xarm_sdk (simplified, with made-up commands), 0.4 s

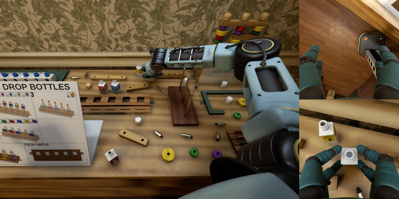R 657 -362 54, 62 -17 -77, -26 -97 0, 27, tips 19 -21 131, 19 22 131, -19 22 131, -19 -21 131. L 329 403 241, 0 0 -100, 0 -100 0, 112, tips 19 66 131, 19 -66 131, -19 -66 131, -19 66 131. Base. Head -30 48. Camera 122 -40 518, 58 -34 -74, -51 -86 0
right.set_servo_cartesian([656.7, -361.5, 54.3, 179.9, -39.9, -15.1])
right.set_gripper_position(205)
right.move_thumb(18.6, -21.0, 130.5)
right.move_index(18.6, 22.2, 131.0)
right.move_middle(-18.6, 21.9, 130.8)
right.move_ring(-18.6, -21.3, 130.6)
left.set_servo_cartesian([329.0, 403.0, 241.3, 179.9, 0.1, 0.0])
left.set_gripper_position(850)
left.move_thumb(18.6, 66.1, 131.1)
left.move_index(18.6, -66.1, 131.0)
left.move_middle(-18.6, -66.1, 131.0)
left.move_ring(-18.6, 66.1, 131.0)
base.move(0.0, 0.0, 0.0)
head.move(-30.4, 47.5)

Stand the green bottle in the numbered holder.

right.set_servo_cartesian([659.2, -283.3, 133.4, 180.3, -40.0, 3.2])
right.set_gripper_position(91)
right.move_thumb(18.6, -11.0, 127.2)
right.move_index(18.6, 6.2, 125.2)
right.move_middle(-18.6, 5.8, 125.2)
right.move_ring(-18.6, -5.6, 125.0)
left.set_servo_cartesian([328.4, 402.8, 241.6, 179.9, 0.1, 0.0])
base.move(0.0, 0.1, 0.0)
